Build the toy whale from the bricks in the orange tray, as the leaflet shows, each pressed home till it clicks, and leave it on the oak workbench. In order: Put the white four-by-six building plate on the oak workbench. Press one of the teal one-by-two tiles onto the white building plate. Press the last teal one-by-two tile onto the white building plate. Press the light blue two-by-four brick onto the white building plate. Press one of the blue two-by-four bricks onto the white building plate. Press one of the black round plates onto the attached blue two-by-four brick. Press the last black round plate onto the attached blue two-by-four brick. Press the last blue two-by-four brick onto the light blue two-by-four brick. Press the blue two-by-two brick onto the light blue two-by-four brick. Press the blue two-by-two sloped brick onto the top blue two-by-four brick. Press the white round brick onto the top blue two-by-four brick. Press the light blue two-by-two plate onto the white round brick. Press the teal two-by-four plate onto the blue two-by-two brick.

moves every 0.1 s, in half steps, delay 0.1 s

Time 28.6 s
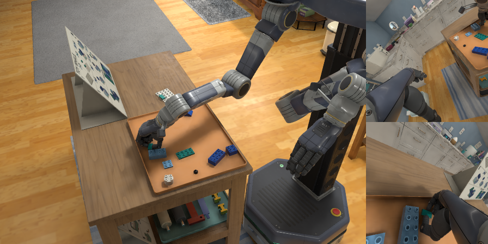C541 R460731477500600500404500528005t518533606i518560608m506544574r490540566l479539559e544694521 L580687414500600500585500552096t515512623i521394624m504394625r487393622l472396602e587688476

Rt500501499i501497498m500500499r500500499l500500499
Rt500503498i501497497m500500497r500500497l500500497
Ri500496499
Rt500503499i500495498m500500497r500500497l501501497
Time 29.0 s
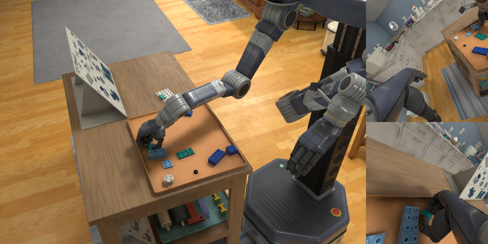C541 R460731477500600500404500528004t518532606i519559607m506544573r490540565l478539558e544694521 L580687414500600500585500552096t515512623i521394624m504394625r487393622l472396602e587688476

Rt500503499i501494498m500500497r500500497l501501498
Rt500504498i501493497m500500497r500500497l500501498
R502500502t500505498m500500497r500500497l500500498
R502496502i501492496m500500497l500500498
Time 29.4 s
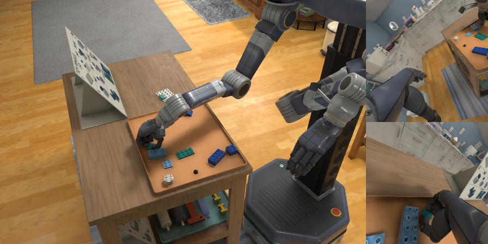C541 R460731477500600500404500528004t518533606i518559608m507544569r490540561l479540555e544694521 L580687414500600500585500552096t515512623i521394624m504394625r487393622l472396602e587688476

R502488502t500506497m500500497r500501498l500501498
R502480500t500507496i502491495m500500497r500501498l500501498
R502472500
R502466500m500501498r500501498e488490500
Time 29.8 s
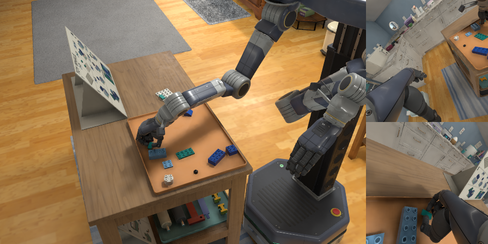C541 R460729477500600500404500528004t518533607i518559608m507544565r490541558l478541552e544694521 L580687414500600500585500552096t515512623i521394624m504394625r487393622l472396602e587688476

R502470500
hold
Rm500500499r499501499l500501499
hold
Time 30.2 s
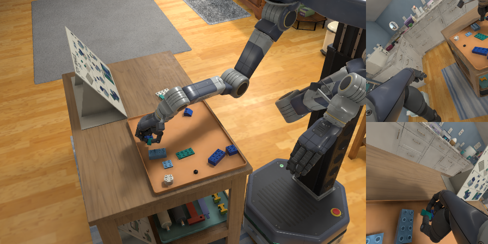C541 R460724477500600500404500528004t518533607i519559608m507545563r490541557l478541552e543692521 L580687414500600500585500552096t515512623i521394624m504394625r487393622l472396602e587688476

hold
R508494527500494500500
R513492555500488500500
R518494578500482500500
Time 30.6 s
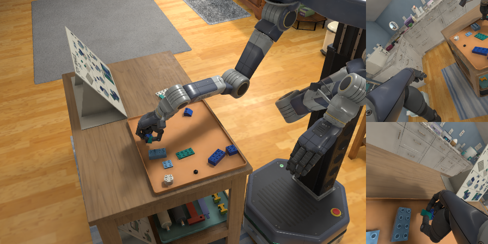C541 R461724479500600500404500526004t518533607i519559608m507545563r490542556l478542551e544694523 L580687414500600500585500552096t515512623i521394624m504394625r487393622l472396602e587688476

R522498592500476498500
R524500600500472498500
R522498600498472500500
R522498600500474500500
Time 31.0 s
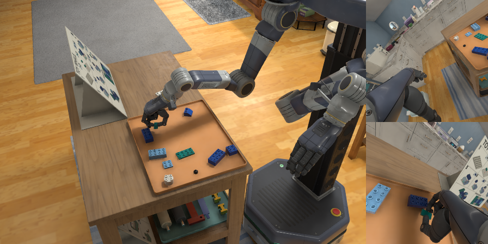C541 R465723500500600499400500507004t518533606i519559608m507545563r490542556l478542551e552703535 L580687414500600500585500552096t515512623i521394624m504394625r487393622l472396602e587688476

R524500600500474498500
R523500598500472498500
R522498600500472498500
R522498600500474498500
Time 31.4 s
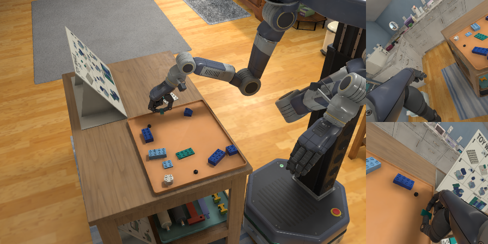C541 R470723522501600499401501487004t518533606i519559608m507545563r490542556l478542551e560708544 L580687414500600500585500552096t515512623i521394624m504394625r487393622l472396602e587688476

R524500600500474500500
R523500598502472500500
R523500598502472500500
R523506594500474498500
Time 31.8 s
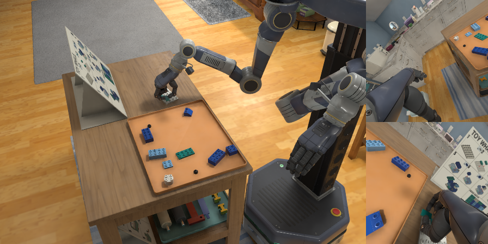C541 R474723541502600499405501469004t518533606i519559608m507545563r490542556l478542551e564709549 L580687414500600500585500552096t515512623i521394624m504394625r487393622l472396602e587688476

R519512584500478498500
R513518557500486500500
R508524527500492500500
R505516507
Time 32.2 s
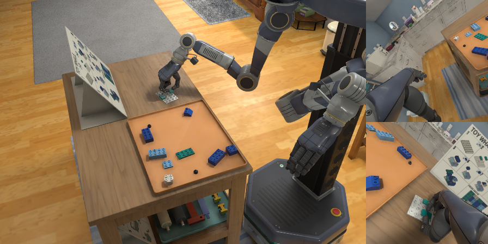C541 R478726559502600499411501455004t518533606i519559608m507545563r490542556l478542551e563709553 L580687414500600500585500552096t515512623i521394624m504394625r487393622l472396602e587688476

R502504502502500500500
hold
hold
hold
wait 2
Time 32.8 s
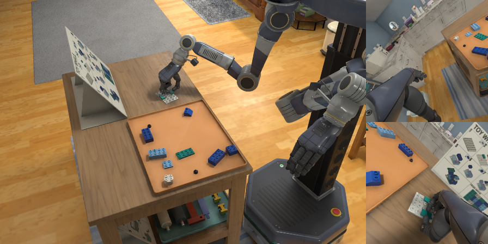C541 R478728560503600500411502454004t518533606i519559608m507545563r490542556l478542551e564709553 L580687414500600500585500552096t515512623i521394624m504394625r487393622l472396602e587688476

R504496497
hold
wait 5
R502502500498498500500
R502504502494498499500
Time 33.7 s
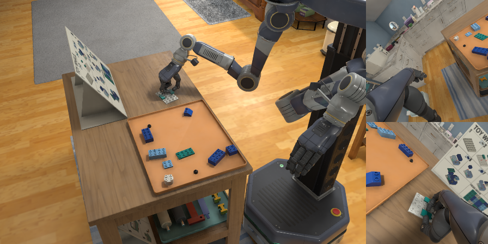C541 R478728560503600500411502454004t518533606i519559608m507545563r490542556l478542551e564709553 L580687414500600500585500552096t515512623i521394624m504394625r487393622l472396602e587688476

R502504502
hold
R502502500
R502502500
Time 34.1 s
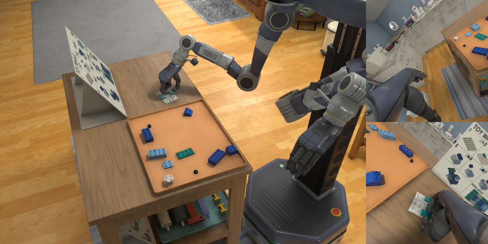C541 R478729560503600497412501453004t518533606i519559608m507545563r490542556l478542551e564709553 L580687414500600500585500552096t515512623i521394624m504394625r487393622l472396602e587688476

hold
R502500500
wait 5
R502502500
R502506500
hold
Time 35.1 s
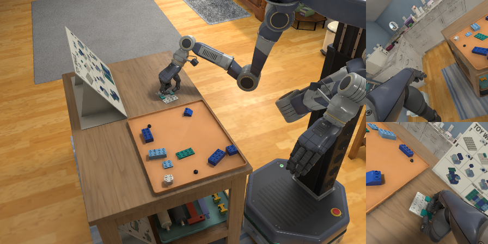C541 R478730560503600497412501453004t518533606i519559608m507545563r490542556l478542551e564709553 L580687414500600500585500552096t515512623i521394624m504394625r487393622l472396602e587688476

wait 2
R502502500t500504499i501495498
R502498500t499500500i500499500
R502496500t500498500i500502500
R502494500t500497500
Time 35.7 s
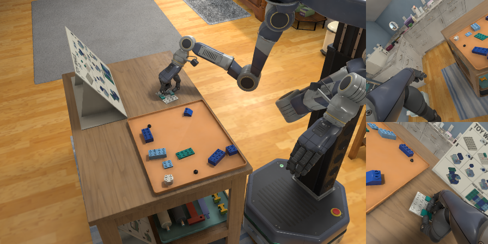C541 R478730560503600497412501453004t518533607i519559608m507545563r490542556l478542551e564709553 L580687414500600500585500552096t515512623i521394624m504394625r487393622l472396602e587688476

R504488499t500498500i499503500m500500501
R506484501502500500500t500501500i499502500m500499505r500498503l500499501
R515490508506500499500t500501500m500499506r500498506l500498503
R523498515510498496500m500500506l501498506
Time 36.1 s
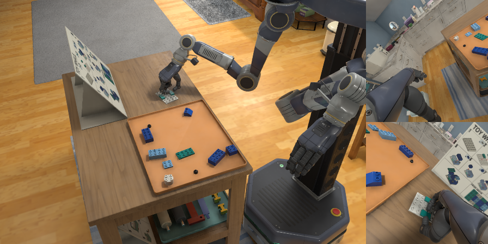C541 R478728560503600498412502453007t518531607i518562608m507544564r490541557l478542551e563709553 L580687414500600500585500552096t515512623i521394624m504394625r487393622l472396602e587688476

R518508511508498497500m500500506l501499503
R509514503m500500505r500500502l501498503
R502516500r500500502l501499503
R504518499
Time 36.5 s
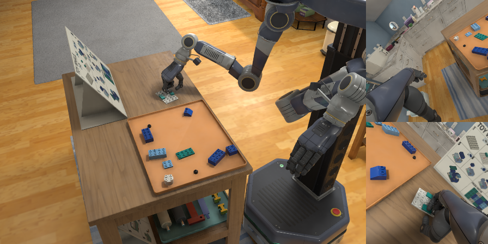C541 R481729562505600502412505452007t518531606i518562607m507543572r490540562l478540556e565709553 L580687414500600500585500552096t515512623i521394624m504394625r487393622l472396602e587688476

R506516501r500500502
Rr500500502l500500501
R506504501i500502503l500500501
R506498499i499502503
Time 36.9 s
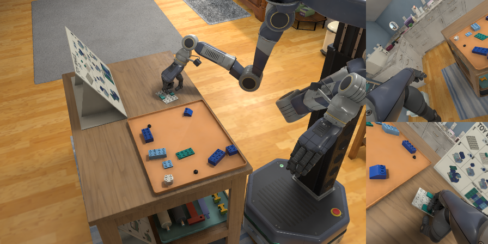C541 R481730562503600502412504452006t518531606i518561606m507544574r490540565l479539559e566710553 L580687414500600500585500552096t515512623i521394624m504394625r487393622l472396602e587688476

R504498499i499502503
hold
R504500499
hold
